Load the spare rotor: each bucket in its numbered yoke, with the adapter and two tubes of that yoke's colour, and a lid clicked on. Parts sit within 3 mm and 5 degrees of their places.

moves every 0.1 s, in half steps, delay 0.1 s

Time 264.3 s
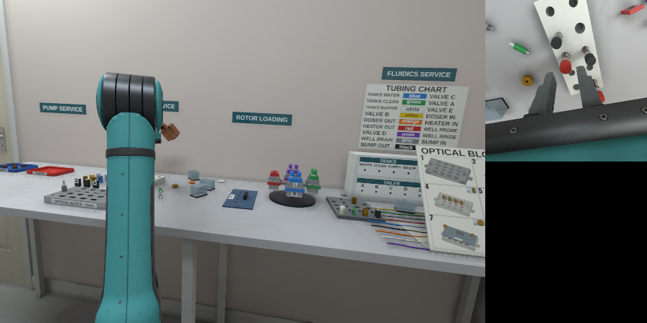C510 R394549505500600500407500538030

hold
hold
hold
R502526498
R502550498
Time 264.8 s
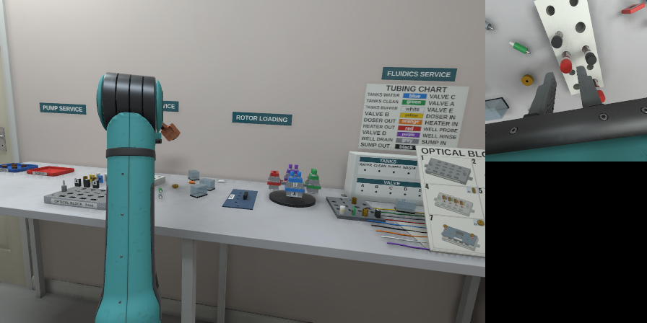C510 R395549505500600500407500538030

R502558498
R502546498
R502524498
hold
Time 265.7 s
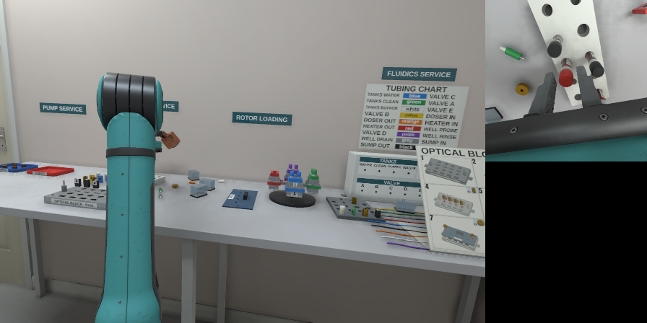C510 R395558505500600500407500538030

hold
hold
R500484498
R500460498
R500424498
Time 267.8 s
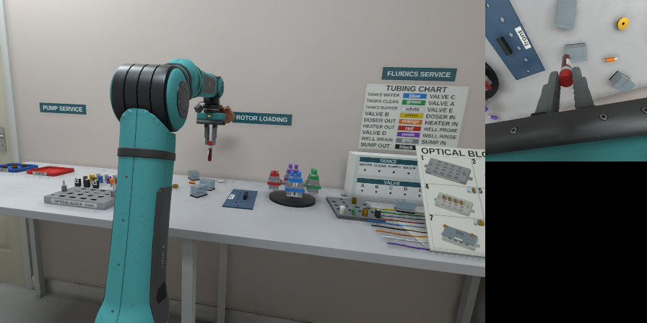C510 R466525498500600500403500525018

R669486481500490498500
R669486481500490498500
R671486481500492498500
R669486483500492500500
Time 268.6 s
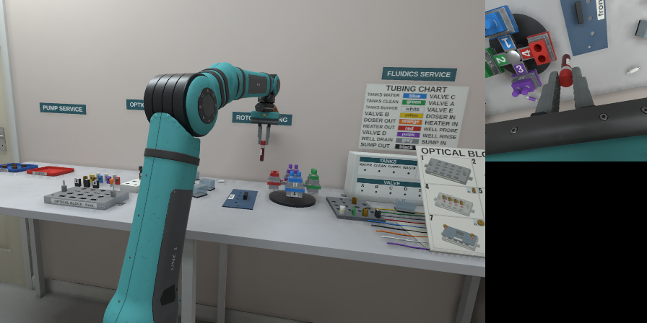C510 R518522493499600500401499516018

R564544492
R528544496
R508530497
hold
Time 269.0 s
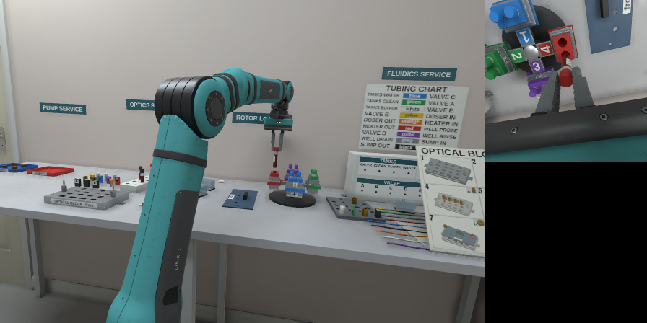C510 R532528492499600500401499515018

hold
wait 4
R495496497
hold
hold
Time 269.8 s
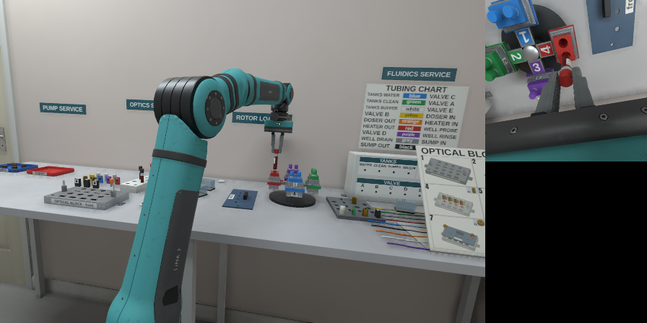C510 R532529492500600500401500515018

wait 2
R498502498
R500506498
R500516498
R499524496
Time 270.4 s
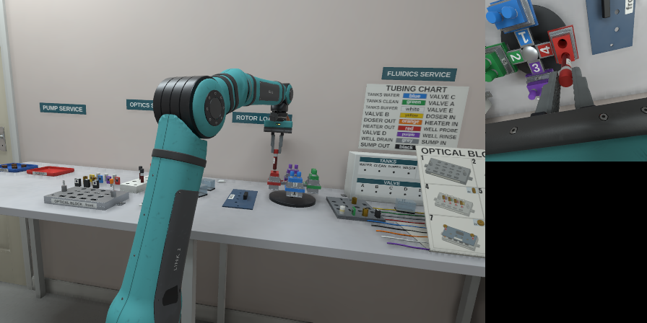C510 R531530492500600500401500515018

R499538496
R497552496
R498562498
R498564498
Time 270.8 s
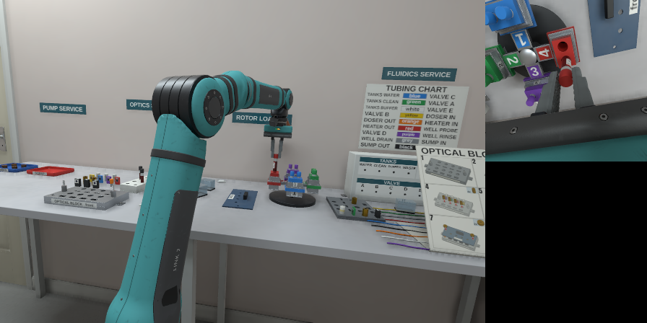C510 R532536491500600500401500515018

R500554498
R499540496
R500522498
R498510498
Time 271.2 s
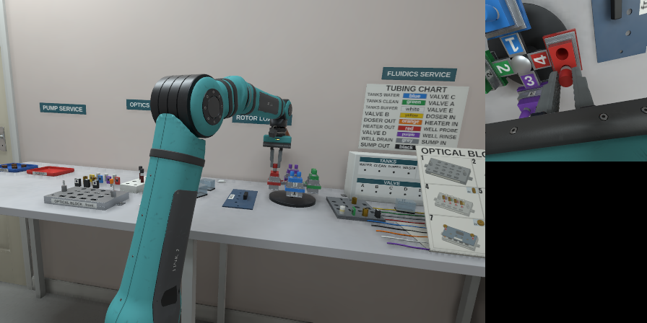C510 R532545492500600500401500515018

hold
hold
R498498498500500500512
hold
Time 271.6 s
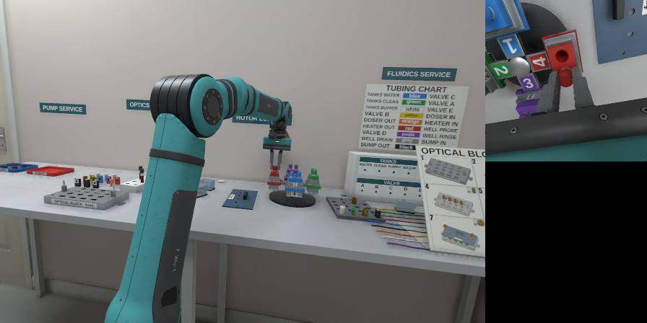C510 R532547492500600500401500515018

hold
hold
R499492496
R499472496
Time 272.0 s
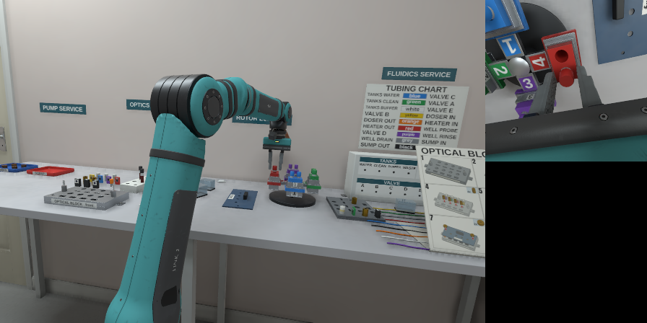C510 R532547492500600500401500515030

R494448499
R474430504
R449430510500502500500
R408448521500504500500
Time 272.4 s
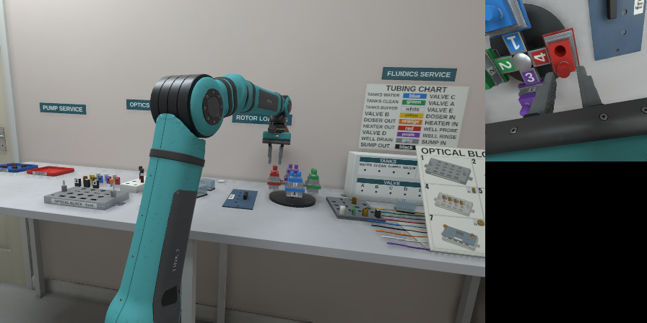C510 R530540492500600500401500515030

R375470528500506500500
R348490536500506500500
R338502538500506500500
R334506538502506500500
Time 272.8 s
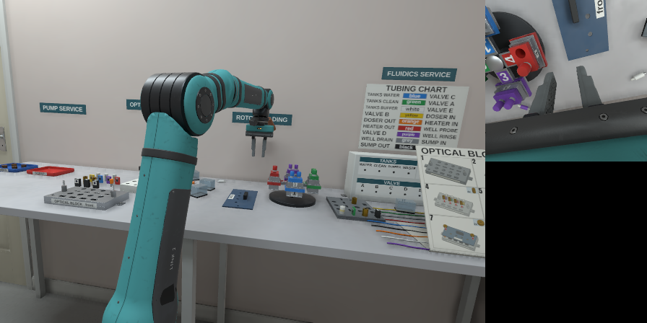C510 R510535497500600499402500518030

R334508538502508500500
R332508539502508502500
R332508539500510502500
R334510538500510502500
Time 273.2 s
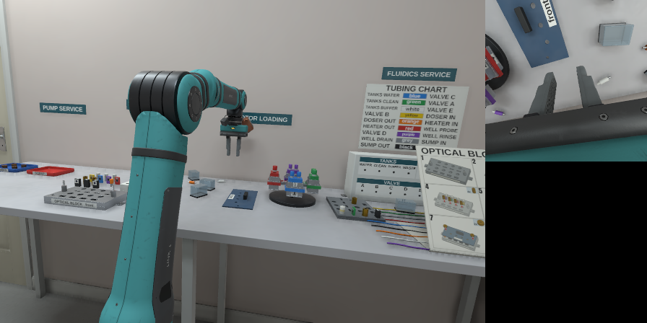C510 R484537504501600500402501522030

R334510538500510502500
R332508539500510502500
R332508539500510500500
R332508539500510500500
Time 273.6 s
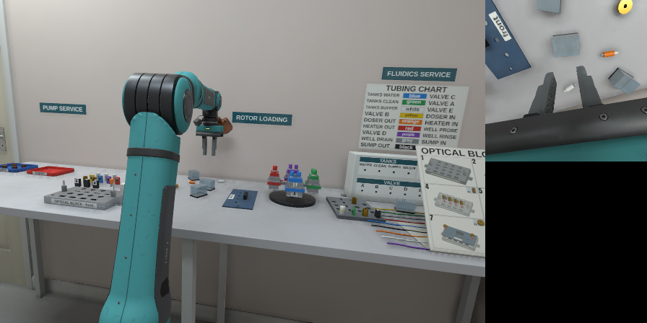C510 R460538509500600500404500527030

R332510539500508500500
R334510538502508502500
R334510538500508502500
R334510540500508502500
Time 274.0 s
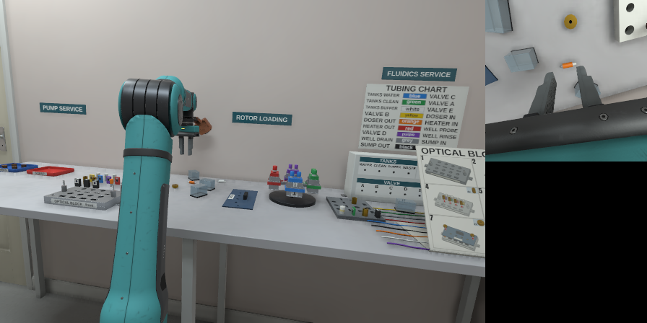C510 R430540517501600500405501532030

R336510540500508502500
R342514537
R355520533500506502500
R387532526
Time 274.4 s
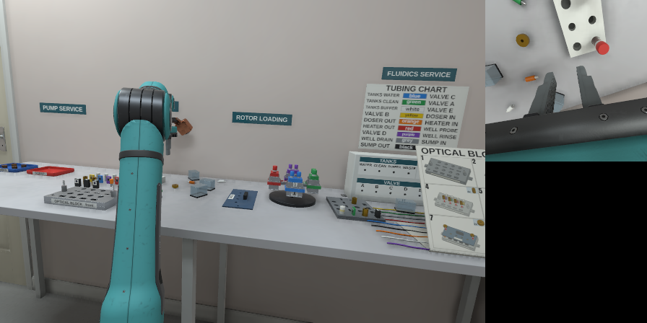C510 R403543524501600500407501536030

R424538518
R461530508
hold
hold
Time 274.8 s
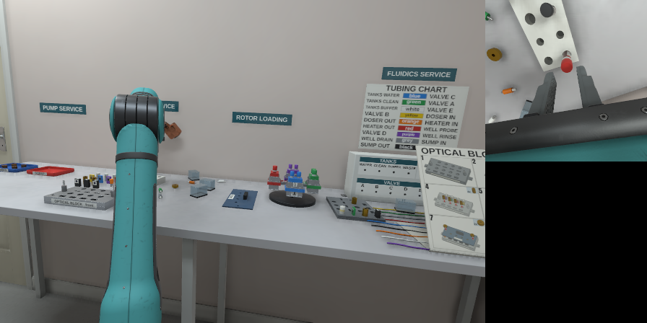C510 R391548527500600500407501537030

hold
R502498500
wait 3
R506498499
hold
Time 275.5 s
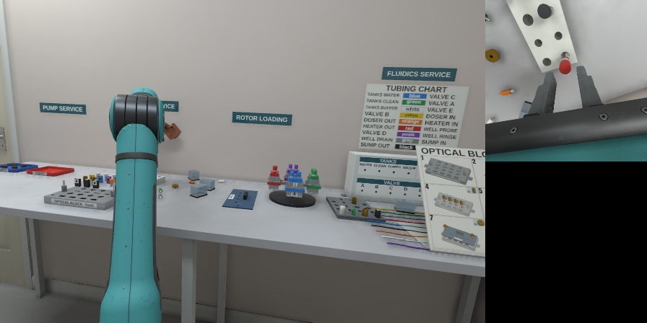C510 R390549527500600500407500537030

hold
hold
hold
R502524498
R502550498
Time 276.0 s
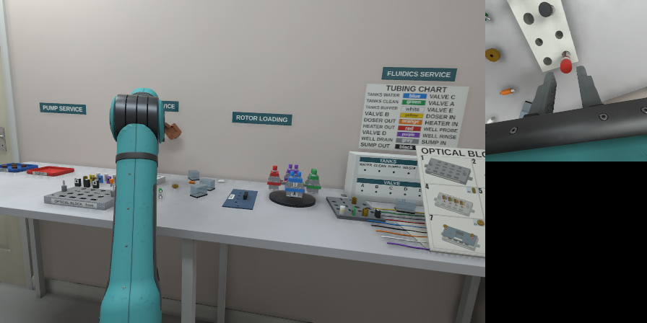C510 R391549527500600500407500537030

R502558498
R502546498
R502524498
R502508498502502500500
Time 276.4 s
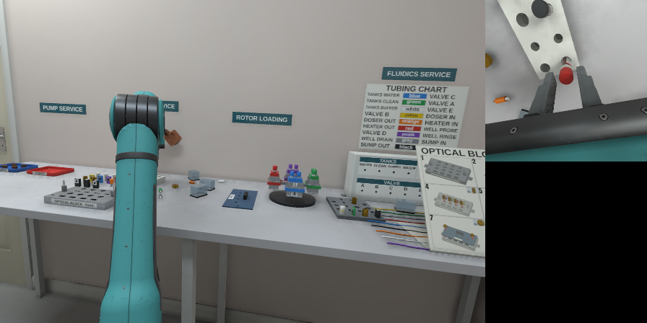C510 R391557527500600500407500537030

hold
hold
R502498498500500500500
hold
R500498498500500500485
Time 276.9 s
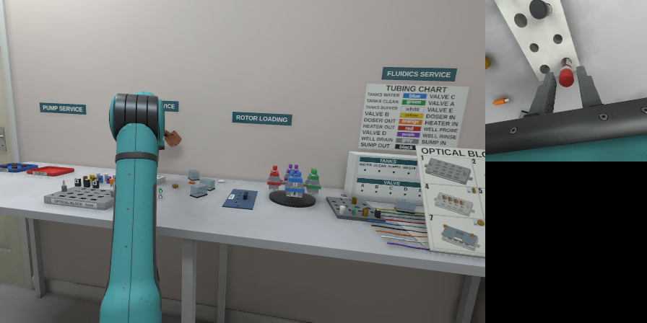C510 R391558527500600500408500538030

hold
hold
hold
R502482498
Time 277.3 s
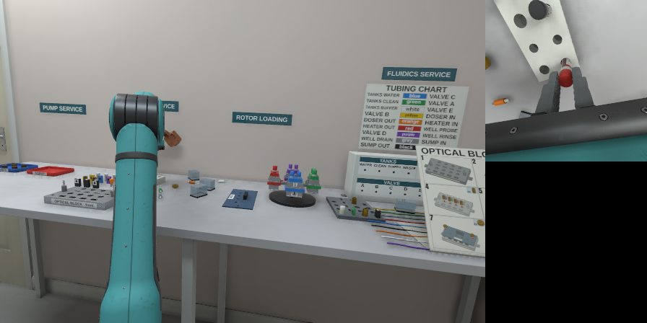C510 R391558527500600500407500538018

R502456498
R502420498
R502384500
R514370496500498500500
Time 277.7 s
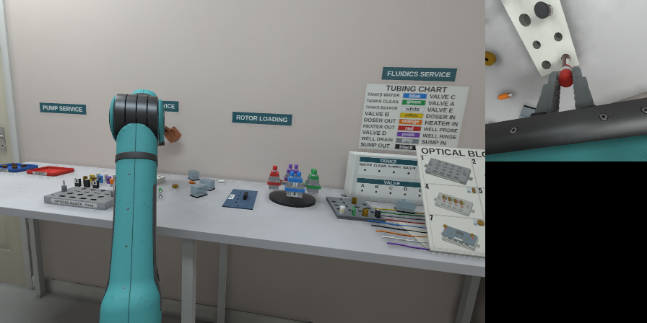C510 R391551527500600500408500538019

R535378488
R571404477500496500506
R612434464500496500500
R645456455500494500500
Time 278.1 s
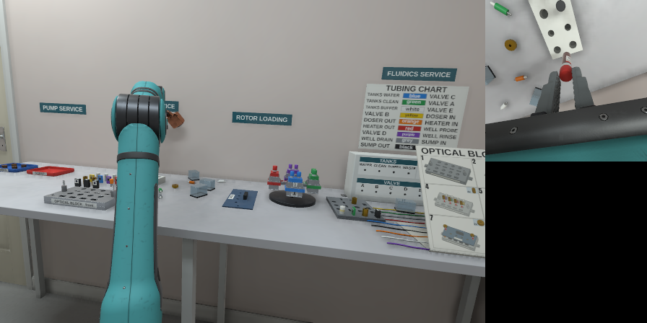C510 R397533525500600500407500537018

R664472450500494500500
R670482449500492500500
R672486448500492498500
R672486448500492498500
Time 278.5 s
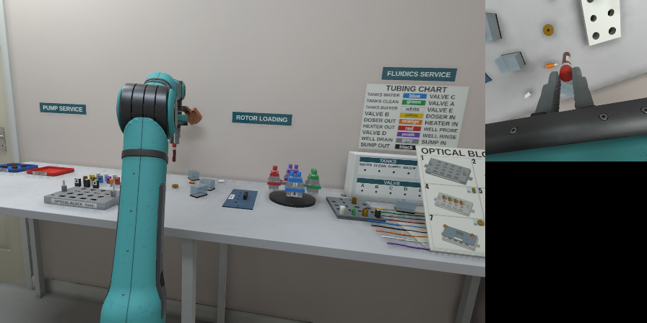C510 R419528518499600500406499534018

R672484446500490498500
R670484447500490498500
R670484447500490498500
R670484447500490498500
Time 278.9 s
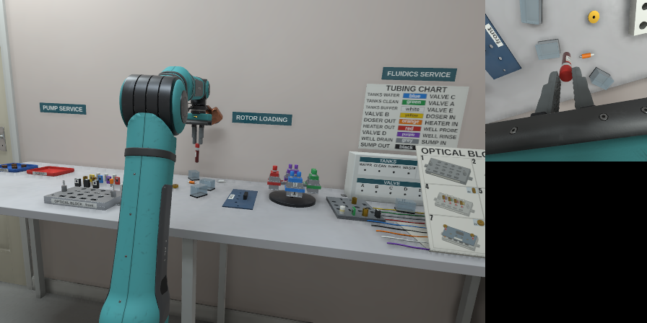C510 R451526509500600500404500528018

R670486447500490500500
R670484447502490500500
R670484447502490498500
R670486447500492498500
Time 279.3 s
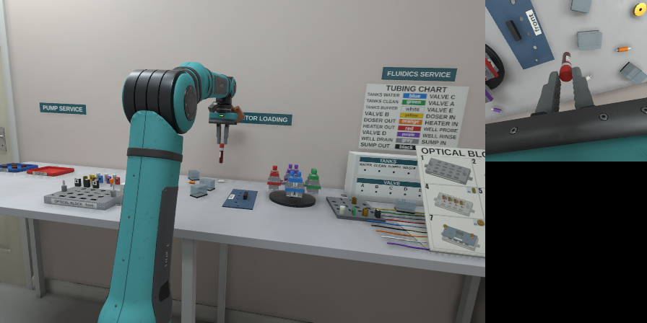C510 R478524501499600500403499523018

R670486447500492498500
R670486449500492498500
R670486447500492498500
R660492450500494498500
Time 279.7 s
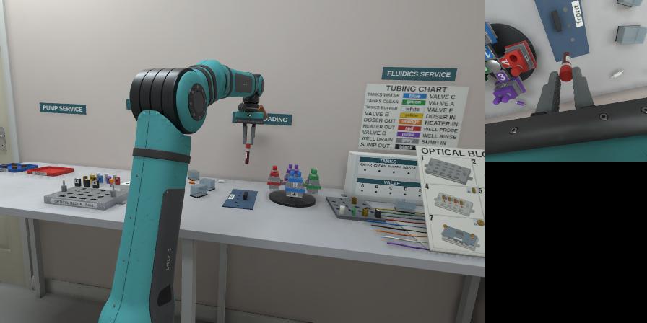C510 R502522494499600501402499519018

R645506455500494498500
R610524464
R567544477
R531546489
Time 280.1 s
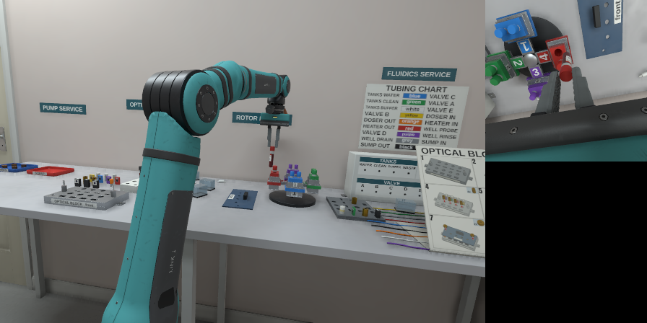C510 R528524486499600501401499515018

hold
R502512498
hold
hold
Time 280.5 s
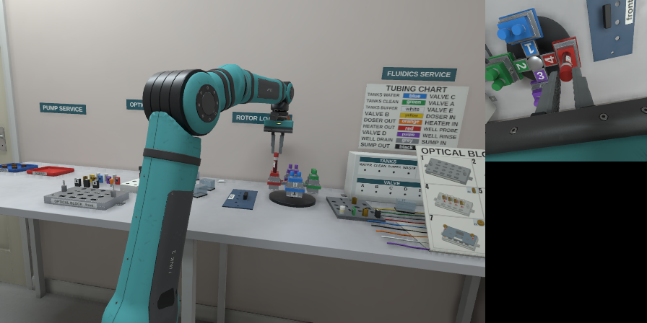C510 R531529485500600500401500515018

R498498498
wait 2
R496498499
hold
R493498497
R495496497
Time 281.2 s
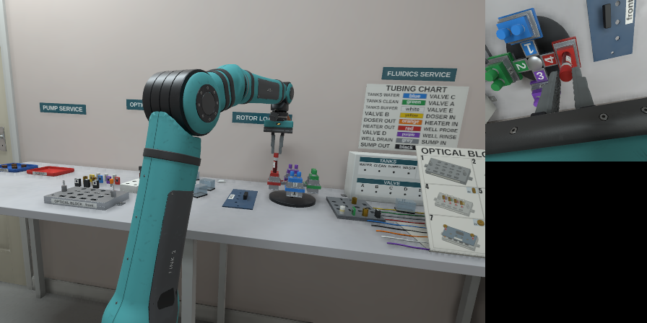C510 R531529485500600500401500515018

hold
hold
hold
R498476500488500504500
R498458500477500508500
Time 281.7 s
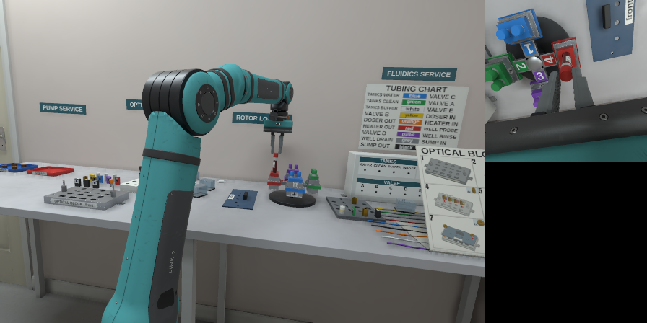C510 R531529485500600500401500515018

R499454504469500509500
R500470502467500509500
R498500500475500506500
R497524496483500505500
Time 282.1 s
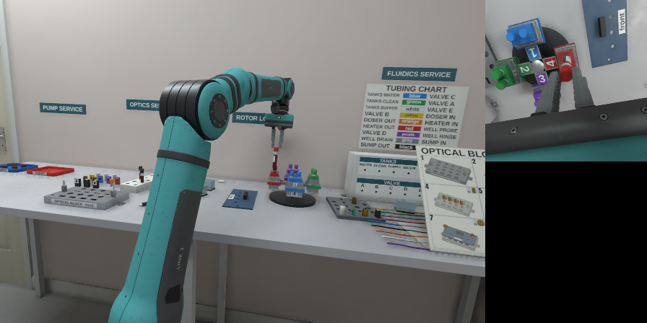C510 R531524486496599487401498515018

R497526496
hold
hold
hold
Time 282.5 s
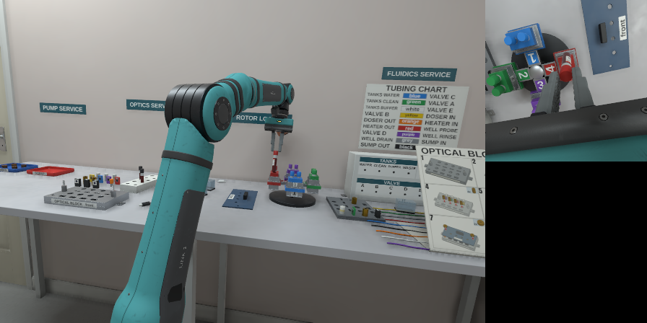C510 R530528486494598479401497515018

hold
R499512496
R499528496
R499546496
R500562498
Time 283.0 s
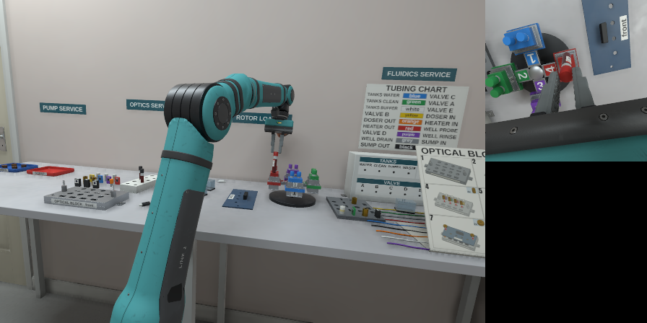C510 R531529486494598479401497515019

R500578498
R500582498
R497564496
R495538497
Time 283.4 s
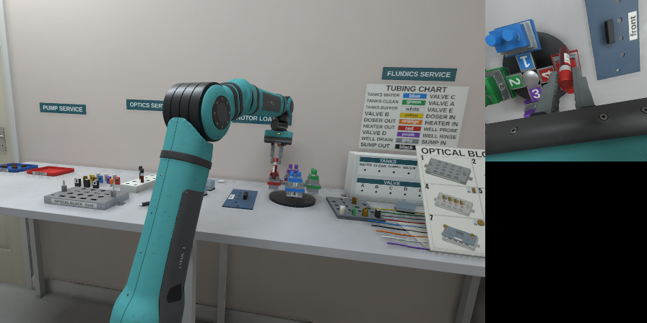C510 R531541486494597478401497515019

R498522498
hold
hold
hold
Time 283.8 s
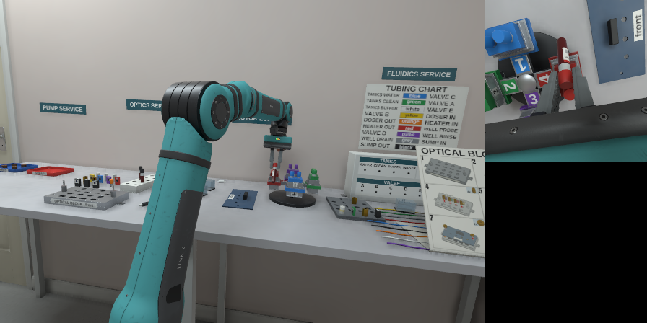C510 R531545486494597478401497515018

hold
R498504500
R498510500
R498510500
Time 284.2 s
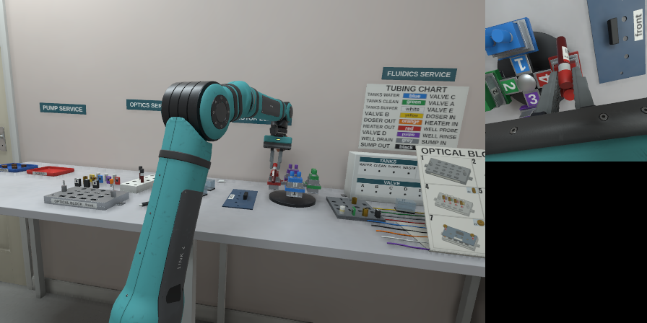C510 R531545486494597478401497515018

hold
hold
hold
hold
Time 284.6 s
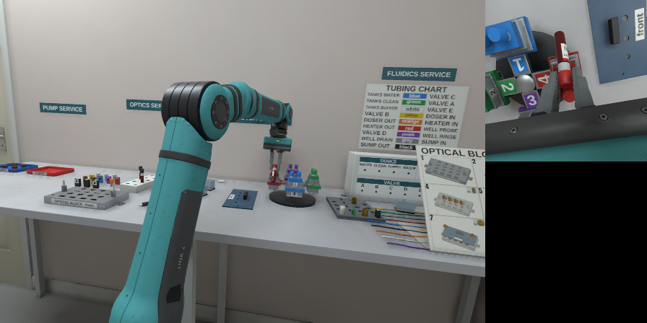C510 R530547486494597478401497515018

R500486498504500499500
R500472500510500498500
R498452500520500497500
R498440500530500495500
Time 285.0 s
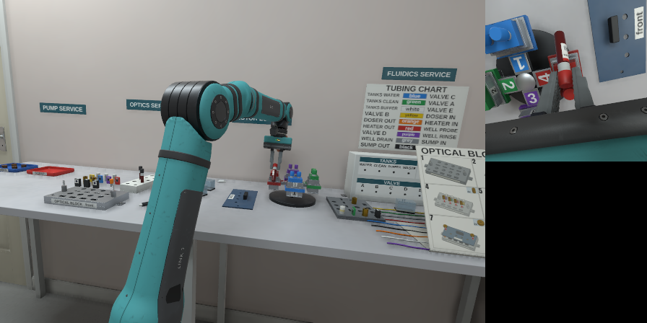C510 R531545486494598481401497515018

R498436500539500492500
R498440502545502491500
R498446502549502490500
R498454502551502490500
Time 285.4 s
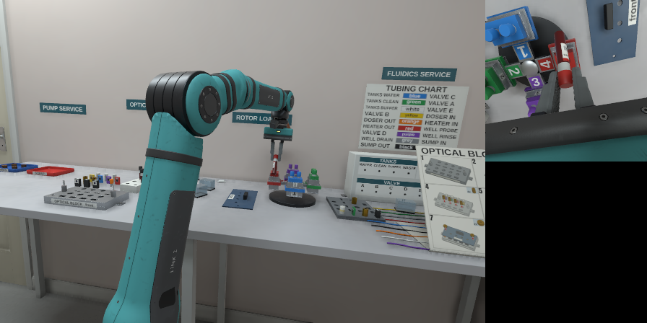C510 R531536487498600502401498515018

R498466502551500490500
R500474502551500490500
R498484502551500490500
R498490502551500490500
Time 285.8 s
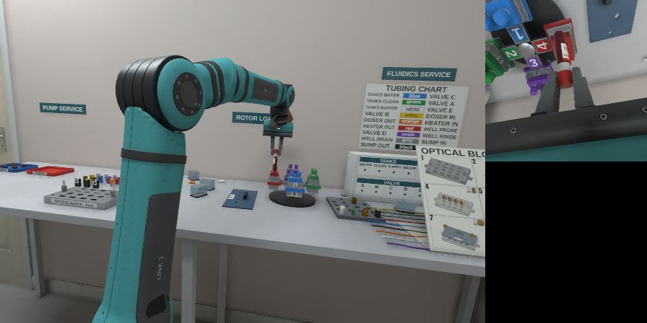C510 R531531487504595530401499515018

R498496500549502490500
R500498500545502493500
R500500500532502495500
hold
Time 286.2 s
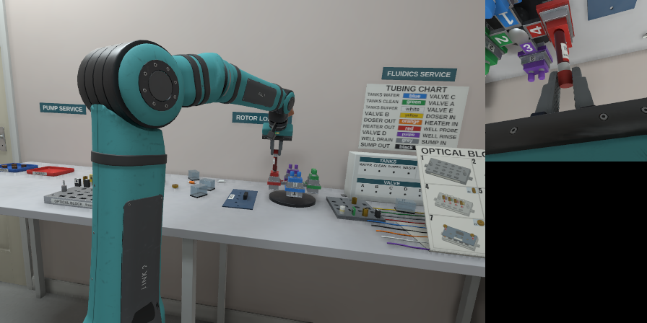C510 R531530488508584554401500515018

hold
hold
R497496496
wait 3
R499496496
hold
hold
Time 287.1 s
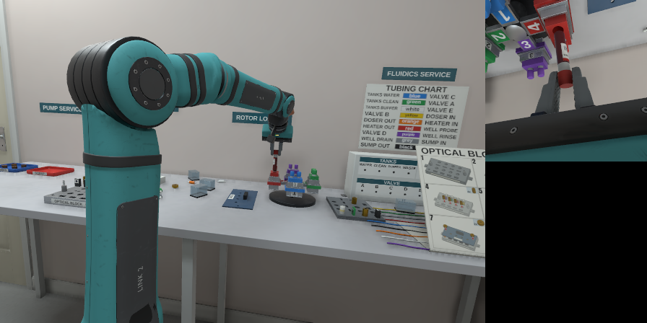C510 R531530488509581558401500516018

R500500498
R500502498502500498500
R500506498
R498508498
R498512498502500500500
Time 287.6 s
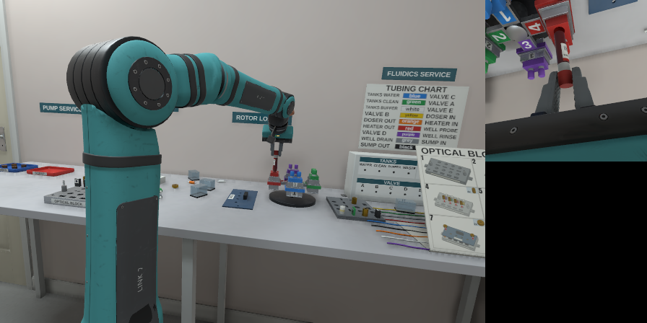C510 R531531488509581558401500515018

R498514498
R498512498
hold
hold
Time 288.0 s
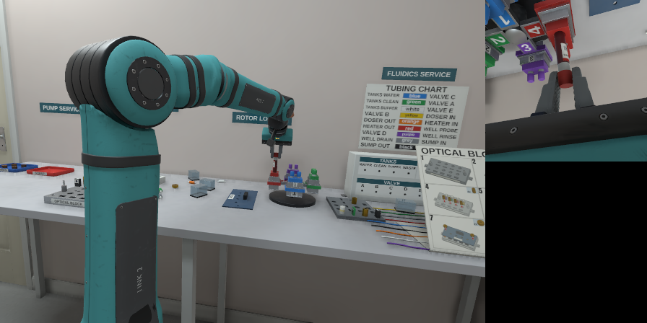C510 R531533488509581559401500515018

hold
hold
R499516496
R499534496
R499552496
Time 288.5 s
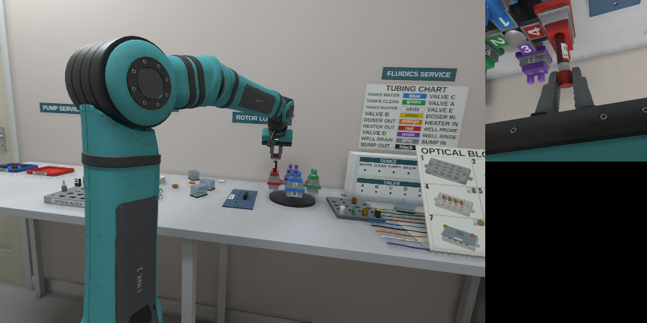C510 R531534488509581559401500515018

R498558498
R498554498
R498544498
R497526496
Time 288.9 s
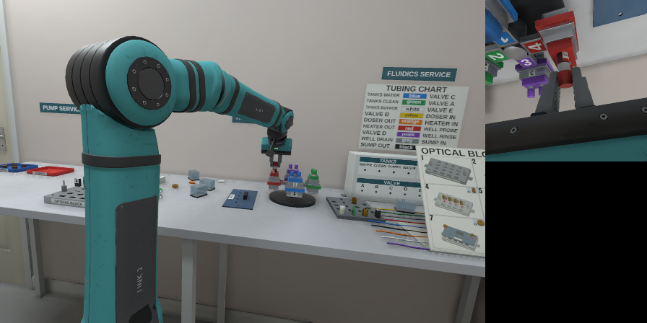C510 R531543488509581559401500515018

hold
hold
hold
hold
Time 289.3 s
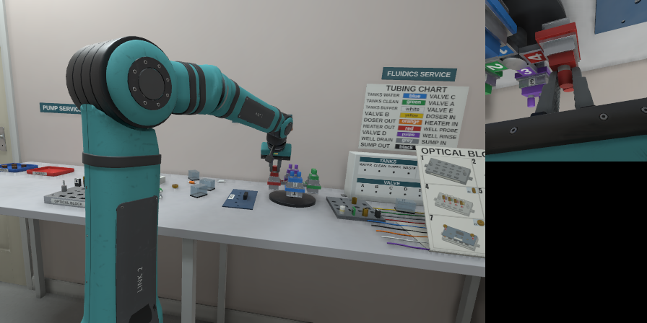C510 R531547488509580559401500515018

R500496498500500500540
R500496498500500500540
R500498498500500500540
R498498498500500500523
